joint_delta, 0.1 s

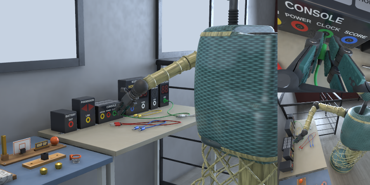R joints 95 31 65 104 38 54 89, 865 -24 68, 71 13 -70, 17 -98 0, 13. Torso joints 622. Base. Camera -850 1317 515, 74 -65 -15, -66 -75 0

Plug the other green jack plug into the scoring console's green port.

R500493501483507491492487
